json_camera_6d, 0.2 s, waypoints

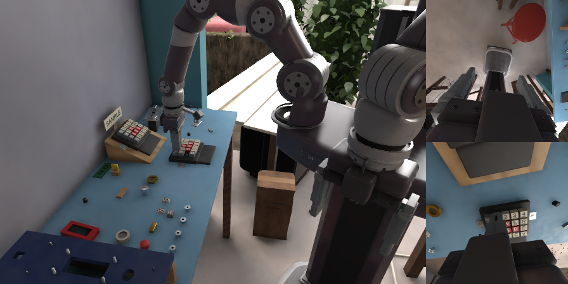R -125 11 1006, 1 85 53, 19 -52 83, 4. L 205 122 434, 1 85 53, -72 -36 59, 94. Base. Camera 585, -1 -85 -53
{"right": {"position": [-0.125, 0.011, 1.006], "rotation": [-0.982, -0.090, 0.165, 0.187, -0.519, 0.834], "gripper": 0.004}, "left": {"position": [0.205, 0.122, 0.434], "rotation": [-0.691, 0.389, -0.609, -0.723, -0.360, 0.590], "gripper": 0.094}, "base": [0.000, 0.000, 0.000]}

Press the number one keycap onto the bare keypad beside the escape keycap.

{"right": {"position": [-0.124, 0.021, 1.011], "rotation": [-0.982, -0.087, 0.166, 0.187, -0.518, 0.835], "gripper": 0.007}, "left": {"position": [0.204, 0.121, 0.435], "rotation": [-0.691, 0.390, -0.609, -0.723, -0.359, 0.591], "gripper": 0.094}, "base": [0.000, 0.000, 0.000]}
